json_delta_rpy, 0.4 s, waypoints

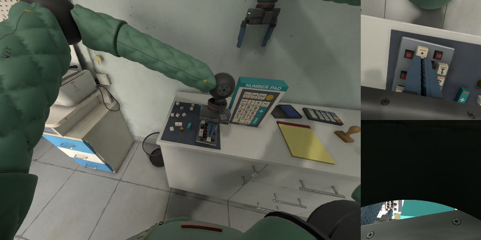R 743 -408 323, 0 0 -100, 0 -100 0, 110. L 460 -177 53, -20 8 -98, 35 94 0, 3. Camera 143 -14 464, 71 -7 -70, -11 -99 0

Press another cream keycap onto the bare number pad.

{"right": {"position": {"x": -1.7, "y": 2.0, "z": 2.7}}, "left": {"position": {"x": 73.3, "y": 36.6, "z": 10.0}, "rotation": {"roll": 0.2, "pitch": 0.1, "yaw": 22.7}, "grip": 0.19}}
